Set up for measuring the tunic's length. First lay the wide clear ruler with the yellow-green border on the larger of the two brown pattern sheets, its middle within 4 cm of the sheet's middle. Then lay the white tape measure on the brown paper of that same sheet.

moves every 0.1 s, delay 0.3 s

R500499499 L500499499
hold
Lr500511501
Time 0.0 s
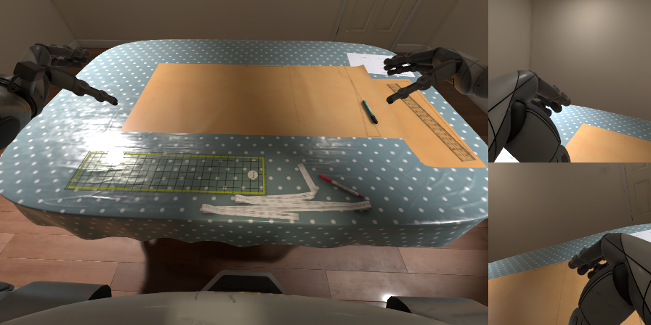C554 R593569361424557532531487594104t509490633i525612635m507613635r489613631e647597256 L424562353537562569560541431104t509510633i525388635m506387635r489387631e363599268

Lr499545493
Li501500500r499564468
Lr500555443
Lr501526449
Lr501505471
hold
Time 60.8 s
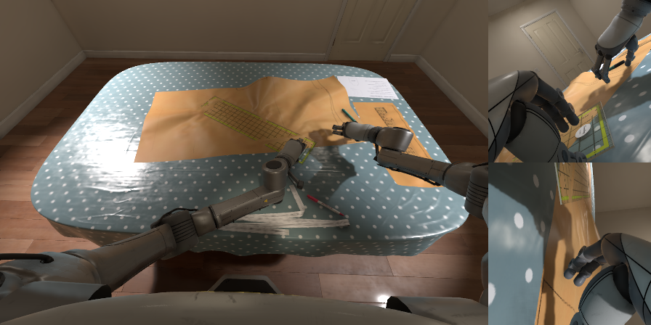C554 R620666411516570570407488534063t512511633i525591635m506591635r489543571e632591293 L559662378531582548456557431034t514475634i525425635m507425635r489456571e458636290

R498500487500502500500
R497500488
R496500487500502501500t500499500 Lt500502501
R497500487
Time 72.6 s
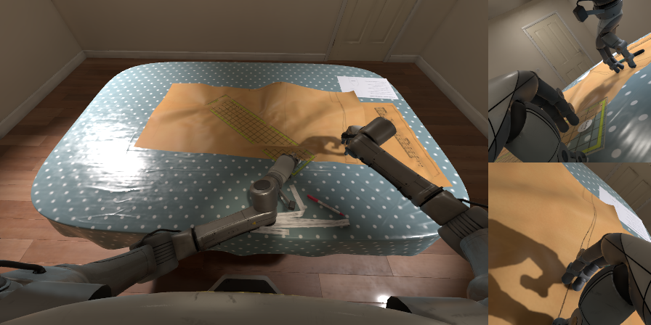C554 R615666391503600502526498597045t514521634i525582635m506582635r490543571e628611279 L550662360531582548456557431033t514474634i525425635m507425635r489456571e445643279

L500501500
Rt499493500 L501501502
L501500504e502498506
L502500504e502497507
Rt499493501 L502500505
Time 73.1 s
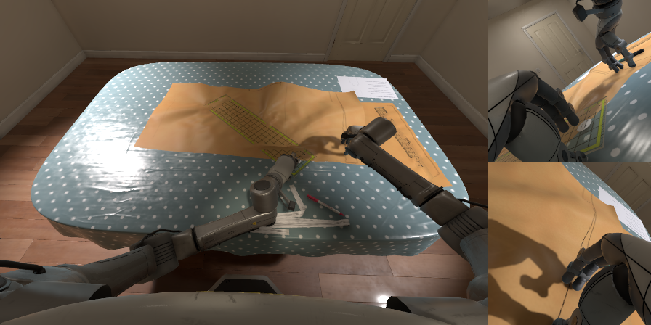C554 R615666391503600502526497597046t514521634i525583635m506583635r490543571e628611279 L550662360531582548456557431033t514474634i525425635m507425635r489456571e445643278

Rt499493501 L503499505
Rt499492501 L503499506
L504499507
L504500508
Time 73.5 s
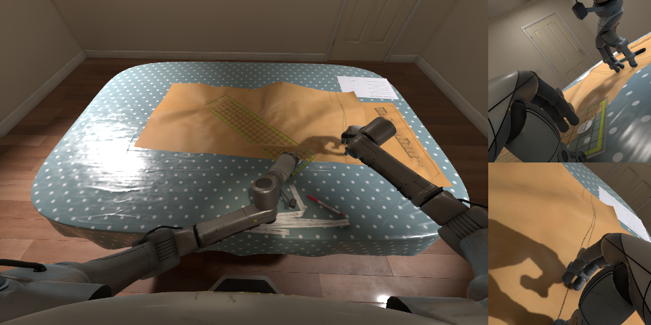C554 R615666391503600502526497597047t514520634i525583635m506583635r490543571e628611279 L551663362531582548456557431032t515473634i525425635m507425635r489456571e446642280

L504500509t500499499
Rt499491501 L504500509
L504500509t500498499
L504500508
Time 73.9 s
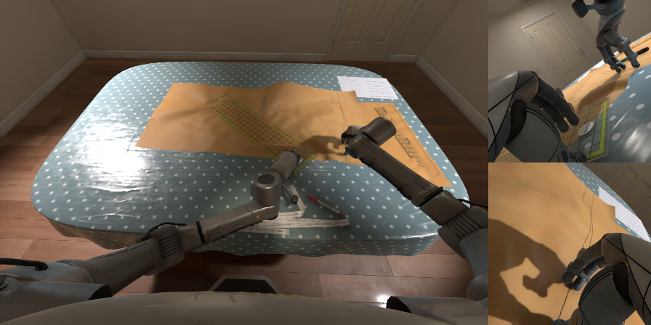C554 R615666391503600502526497597047t514520634i525583635m506583635r490543571e628611279 L553662366531582548456557431033t514475634i525425635m507425635r489456571e449641283

L504500508
L504499508
L505499508t500498500
Rt499491500 L505499508
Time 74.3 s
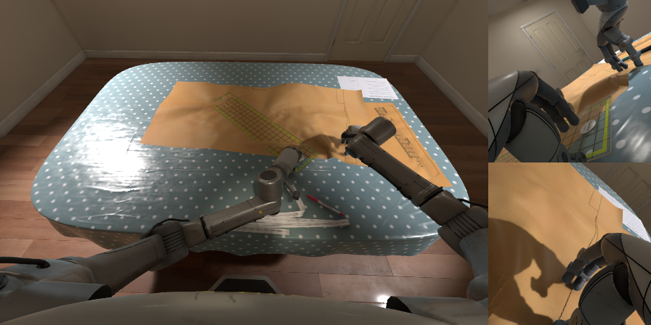C554 R615666391503600502526497597047t513519634i525583635m506583635r490543571e628611279 L555663370531582548456557431033t515474634i525425635m507425635r489456571e452640285

L504499509
L504500509t500497500
L504500508
L504499508t501497500e507495508
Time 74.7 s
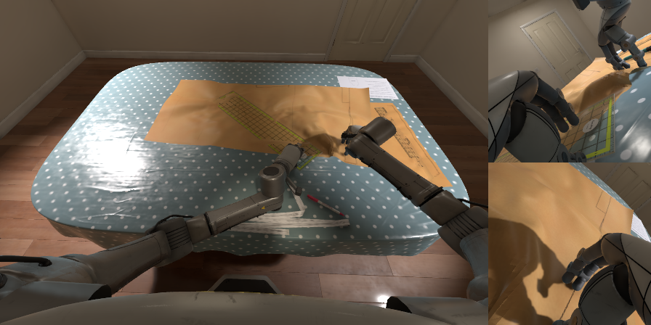C554 R615666391503600502526497597048t513519634i525583635m506583635r490543571e628611279 L557662373531582548456557431033t514475634i525425635m507425635r489456571e454638287

L504499508e507494508
L504500507t501496500e507495506
L503499506
L501499504
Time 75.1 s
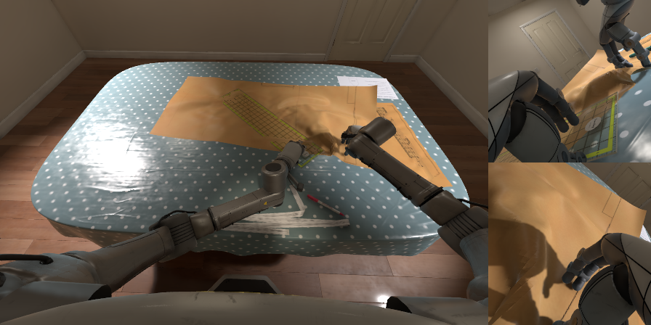C554 R615666391503600502526497597048t513518634i525583635m506583635r490543571e628611279 L559662376531582548456557431033t514474634i525425635m507425635r489456571e457637289

hold
hold
hold
Rt499493501
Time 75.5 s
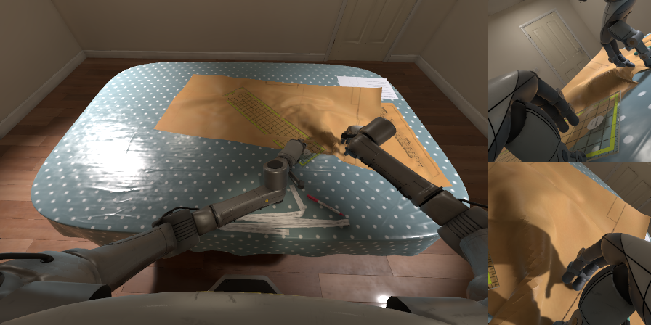C554 R615666391503600502526497597048t513518634i525583635m506583635r490543571e628611279 L560663378531582548456557431032t515473634i525425635m507425635r489456571e459635291

hold
hold
Lt500498500
hold
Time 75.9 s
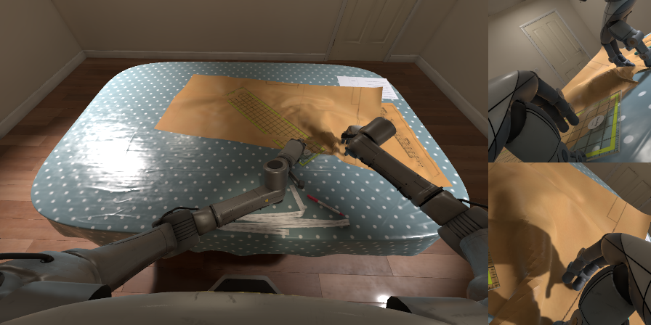C554 R615666391503600502526497597048t513518634i525583635m506583635r490543571e628611279 L560663378531582548456557431032t515473634i525425635m507425635r489456571e459635291

hold
hold
L499499498
Rt499493500 L499498497
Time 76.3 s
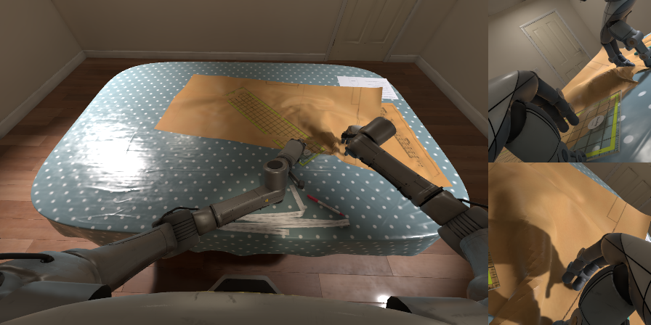C554 R615666391503600502526497597048t513518634i525583635m506583635r490543571e628611279 L560663378531582548456557431032t515473635i525425635m507425635r489456571e459635291

L498493496t500499499
L497487496
L496481496t500501499
L494477499499500501500t500502500
Rt499494500 L489478504497500502500
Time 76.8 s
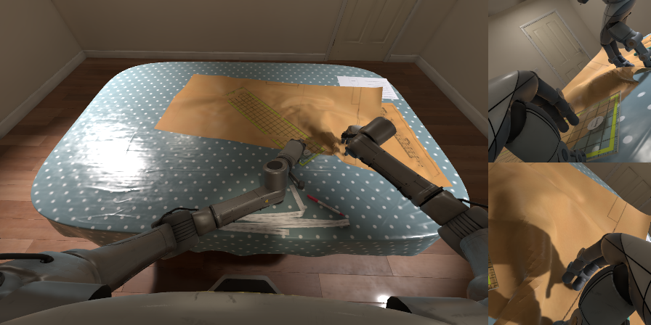C554 R615666391503600502526498597049t513518634i525583635m506583635r490543571e628611279 L560661377531582548456557431030t515472634i525425635m507425635r489456571e457636291

L483483510495501504500
Rt499495500 L476489517492502506500e478479533
L471495523490503508500
L467499526489503509500
